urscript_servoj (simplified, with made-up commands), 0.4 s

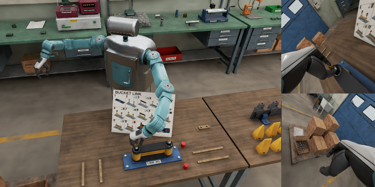R joints 63 70 -36 105 63 -82 33, 521 -423 272, 0 0 -100, 99 -14 0, 26, tips 15 19 124, 15 75 125, 6 44 74. L joints 80 48 -58 36 103 -81 -75, 584 449 160, 0 0 -100, -53 85 0, 8, tips 16 -30 124, 16 -62 126, 7 -44 66. Torso joints 309. Base. Camera 1197 863 1118, -66 -42 -62, -55 83 2
right: servoj([1.0983, 1.2268, -0.6328, 1.8265, 1.1026, -1.4351, 0.5810])
right: rq_move(187)
right: set_thumb([0.015, 0.019, 0.124])
right: set_index([0.015, 0.075, 0.125])
right: set_middle([0.006, 0.044, 0.074])
left: servoj([1.3908, 0.8346, -1.0051, 0.6352, 1.8040, -1.4195, -1.3114])
left: rq_move(234)
left: set_thumb([0.016, -0.030, 0.124])
left: set_index([0.016, -0.062, 0.126])
left: set_middle([0.007, -0.044, 0.066])
set_torso([0.309])
set_base([0.000, 0.000, 0.0000])

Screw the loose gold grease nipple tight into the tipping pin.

right: servoj([1.1018, 1.2270, -0.6313, 1.8261, 1.1046, -1.4383, 0.5796])
right: rq_move(186)
left: servoj([1.2836, 1.0968, -1.1034, 1.2068, 1.6312, -1.0012, -0.4609])
left: rq_move(233)
left: set_thumb([0.015, -0.029, 0.124])
left: set_index([0.015, -0.063, 0.126])
left: set_middle([0.007, -0.042, 0.070])
set_torso([0.308])
set_base([0.000, 0.000, 0.0001])
